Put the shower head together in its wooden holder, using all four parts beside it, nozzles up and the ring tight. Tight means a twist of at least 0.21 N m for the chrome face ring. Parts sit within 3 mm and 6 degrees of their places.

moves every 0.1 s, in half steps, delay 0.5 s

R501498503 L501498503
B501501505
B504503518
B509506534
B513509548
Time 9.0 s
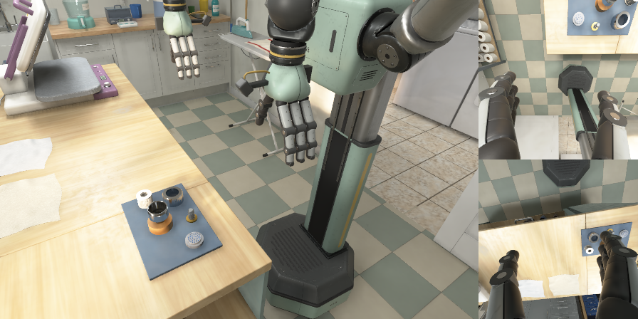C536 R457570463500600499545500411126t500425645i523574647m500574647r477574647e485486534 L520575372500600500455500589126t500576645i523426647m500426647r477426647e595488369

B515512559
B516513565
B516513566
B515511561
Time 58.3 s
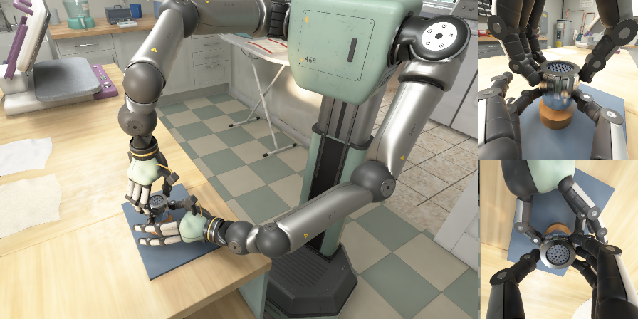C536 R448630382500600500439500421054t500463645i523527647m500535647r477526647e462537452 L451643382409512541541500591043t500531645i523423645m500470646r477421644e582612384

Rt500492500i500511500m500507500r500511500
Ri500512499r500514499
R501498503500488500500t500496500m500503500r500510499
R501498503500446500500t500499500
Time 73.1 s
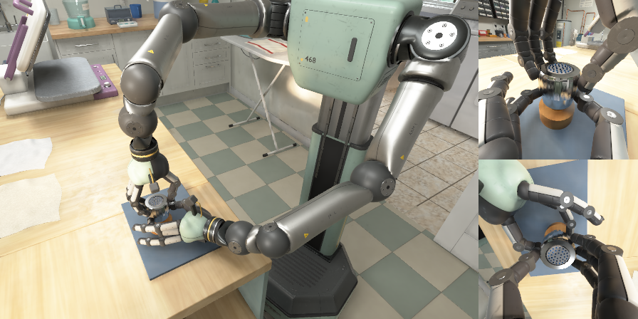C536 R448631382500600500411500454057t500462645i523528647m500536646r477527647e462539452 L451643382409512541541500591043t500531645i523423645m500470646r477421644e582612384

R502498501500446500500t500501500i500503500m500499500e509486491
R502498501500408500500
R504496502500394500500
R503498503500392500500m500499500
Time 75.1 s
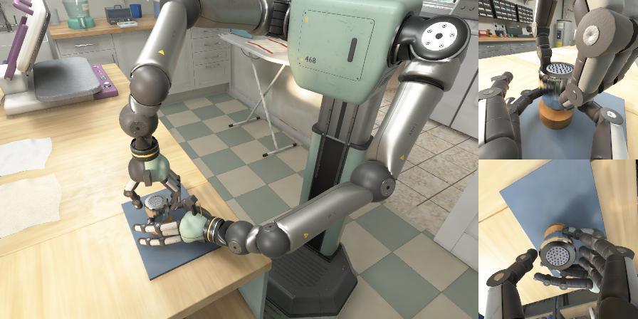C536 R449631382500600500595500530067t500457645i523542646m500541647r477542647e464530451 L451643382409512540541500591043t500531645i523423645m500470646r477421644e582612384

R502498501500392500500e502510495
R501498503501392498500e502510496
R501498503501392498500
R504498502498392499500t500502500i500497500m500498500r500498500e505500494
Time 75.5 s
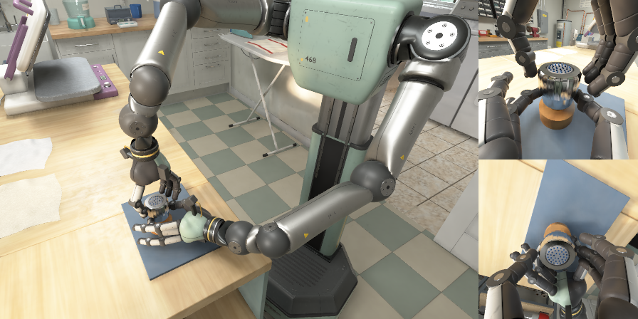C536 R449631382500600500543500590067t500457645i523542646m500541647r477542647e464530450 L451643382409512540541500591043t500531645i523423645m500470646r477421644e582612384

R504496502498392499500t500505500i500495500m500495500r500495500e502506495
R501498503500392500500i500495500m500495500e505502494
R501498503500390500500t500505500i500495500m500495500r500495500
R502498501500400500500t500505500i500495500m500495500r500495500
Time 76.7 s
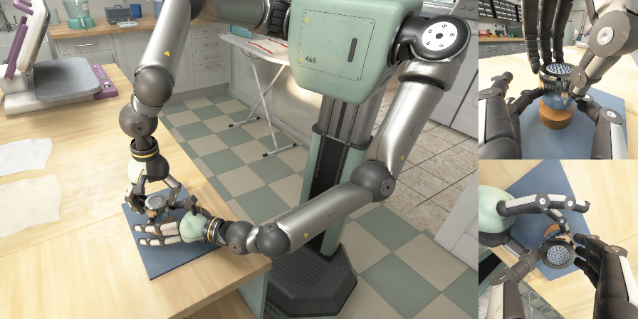C536 R449631382500600500401500487056t500462645i523532646m500536647r477532647e466525449 L451643382409512540541500591043t500531645i523423645m500470646r477421644e582612384

R503498503500542500500t500510498i500497499m500495499r500496498
R503500503500572500500t500517497i500494498m500492499r500493497
R504500502500594500500t500520496i500491498m500491499r500490497
R504498502500604500500i500491498m500491499
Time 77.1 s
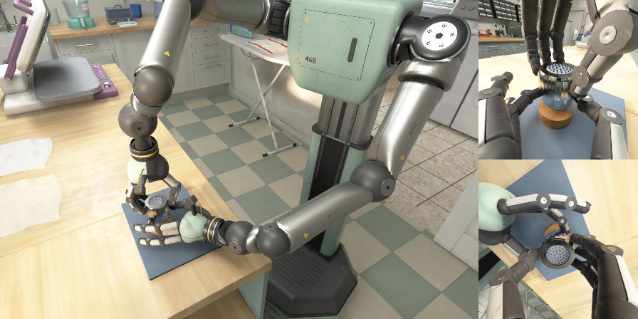C536 R448630382500600500401500488058t500460645i523527647m500536647r477526647e467525449 L451643382409512540541500591043t500531645i523423645m500470646r477421644e582612384

R503498503499602502500t500519496i500489498m500489499r500489498
R501498503499590502500r500488497
R502498501500574500500
R504498502500560500500
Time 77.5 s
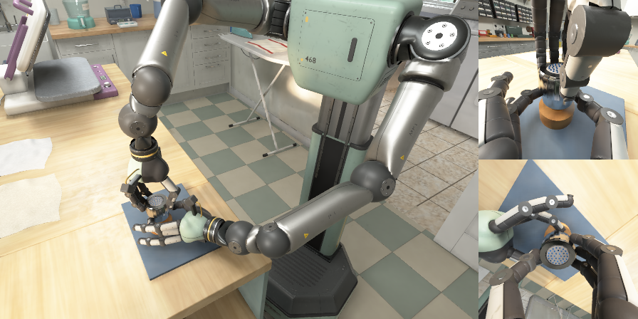C536 R448631382500600500404500528054t500463645i523526646m500535646r477526646e465528450 L451643382409512541541500591043t500531645i523423645m500470646r477421644e582612384

R504498502500550500500
R504498502500546500500
R504498502500544500500
R504498502500544500500
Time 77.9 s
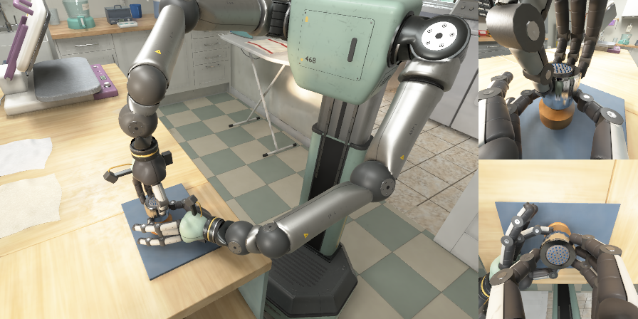C536 R448631382500600500446500584053t500464645i523526647m500534647r477525647e463533451 L451643382409512541541500591043t500531645i523423645m500470646r477421644e582612384

R501498503500540500500e505500494
R501498503500530500500
R504498502500486500500e502510495 L504498502500500500500
hold
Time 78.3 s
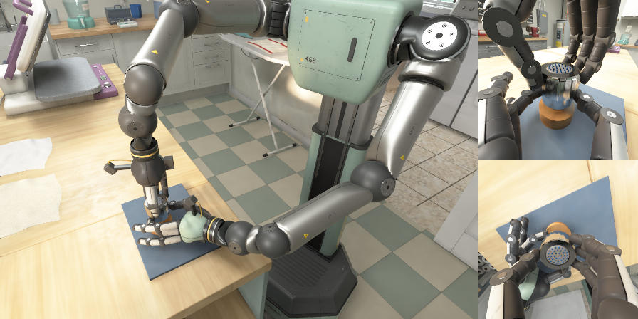C536 R449631382500600500482500598053t500464645i523526647m500534647r477525647e462536451 L451643382410512541541500591043t500531645i523423645m500470646r477421644e582612384

hold
hold
hold
R501498503499498502500t500510499i500495499m500495499r500495499 Lt500488497m500520495
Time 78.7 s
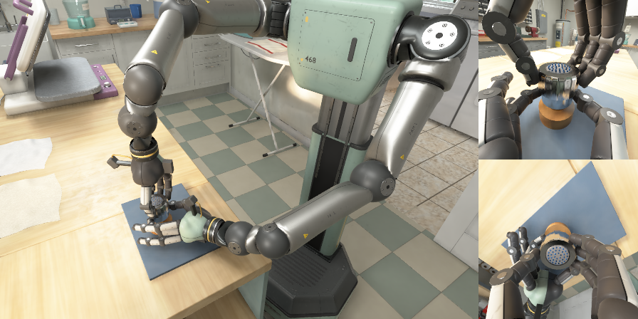C536 R449631382500600500503500600053t500464645i523526647m500534647r477525647e463536451 L451643382410512542542500591043t500530644i523423645m500469647r477421644e581611383

R501498503499494502500t500501500i500500501m500499500r500499500 Lt500501500m500501500
Rt500499500i500501500m500501500r500501500 Lm500499500
R504498502500494500500
R504498502500492500500t500499500i500501500m500501500r500501500 Lt500500499
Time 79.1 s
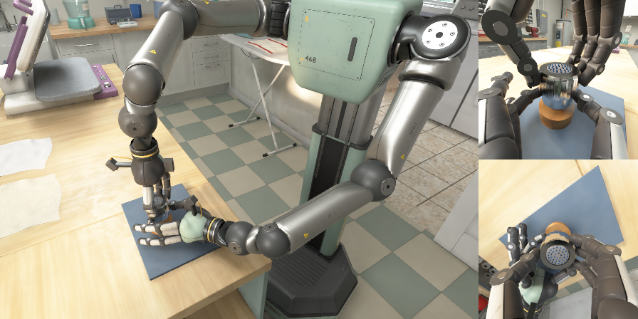C536 R449631382501600500495500600053t500464645i523526647m500534647r477525647e462537451 L451643382410512541541500591043t500531645i523423645m500470646r477421644e582611383

R502498501500494500500i500501500m500501500r500501500 Lt500501500i500498499m500499500r500498499
R501498503500494500500t500495500i500505500m500505500r500505500 Lt500505500i500495498m500496500r500496498
R503498503500494500500t500491500i500513499m500508500r500514500 Lt500510500i500486493m500492500r500488493
R503498503500494500500t500489500i500518499m500510500r500522499 Lt500512500i500483491m500489500r500486492
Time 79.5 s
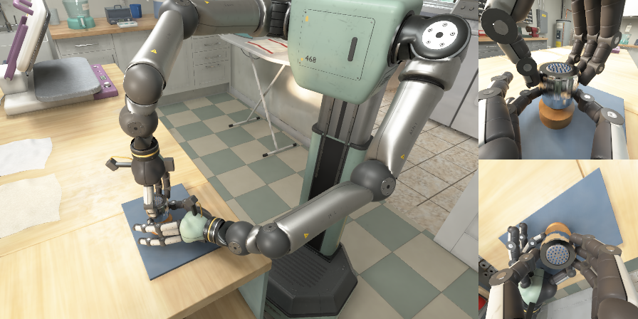C536 R449631382500600500492500600056t500462645i523527647m500536647r477526647e462537452 L451643382410512541541500591048t500533645i523423645m500467647r477421644e582611384

Rt500489500i500516499m500511500r500518499 Lt500512500i500487491m500489500r500487492
R502492501500498500500t500493500m500507500r500509500 L507496499t500509500i500489492m500492500r500490493
R502486501t500497500i500504500m500502500 L515494496t500506500i500496496r500491493
R504474502t500501500e506484496 L526494492i500492493
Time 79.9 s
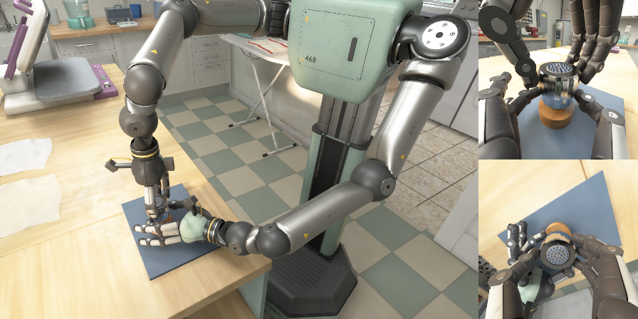C536 R449631382500600500487500599061t500459645i523531647m500538647r477530647e462536451 L451643382410512541542500591052t500535645i523419643m500465647r477419643e582611383

R503464503e508470497 L536492488i500495496r500495496
R503450503e511464496 L548486482
R504440502 L556482477
R504432502e514458498 L564474474
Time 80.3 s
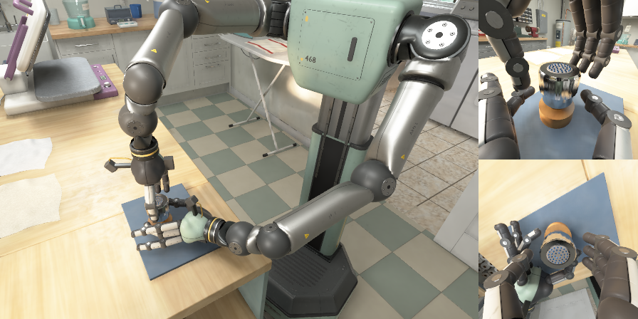C536 R449630382500600500484500599083t500449645i523548646m500549647r477548647e462536451 L452643381410512541542500591076t500547645i523403634m500453647r477404634e582611383

R501430503e516454498 L570464472i500499499
R501436503e517462497 L570456472
R503448503e518468495 L564454476
R501464503e516476494 L552458482
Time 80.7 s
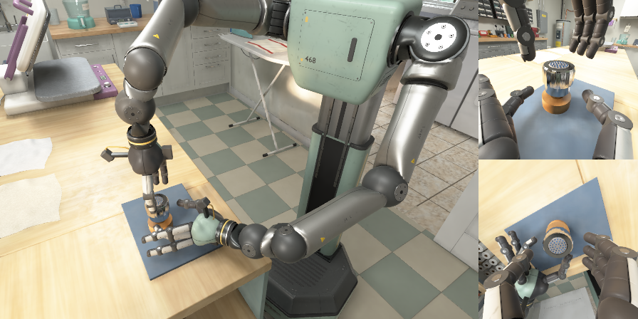C536 R449621382500600500484500599081t500450645i523548647m500549647r477548647e463529452 L460641378410513541541500591079t500549645i523398630m500452647r477397629e589614382

R502478501e514482493 L540466485i500498498
R501490503e510492493 L526478490
Re505502494 L516484494
hold
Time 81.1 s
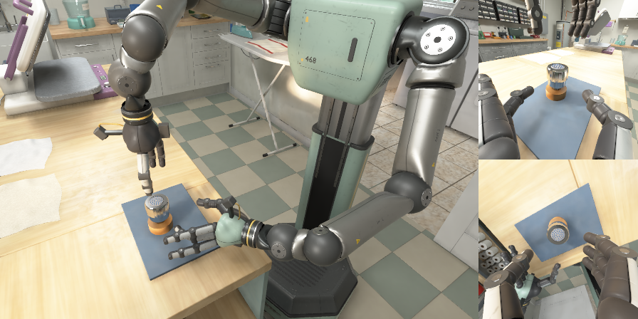C536 R449607382500600500484500599081t500450645i523548647m500549647r477548647e465520453 L475633371410513541541500591079t500549645i523399630m500452647r477397629e603617380

hold
L501498503
hold
hold
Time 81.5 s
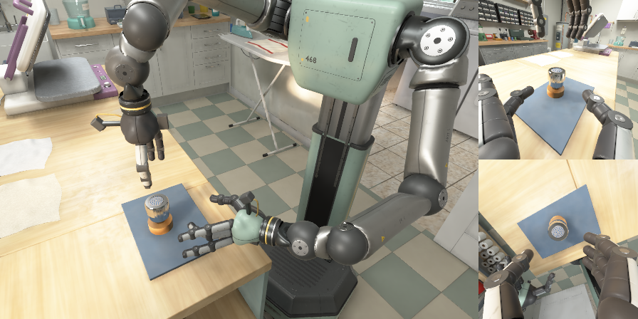C536 R449603382500600500484500599081t500450645i523548647m500549647r477548647e467515453 L483627368410512541541500591079t500549645i523399631m500452647r477397629e611617378

hold
hold
hold
hold
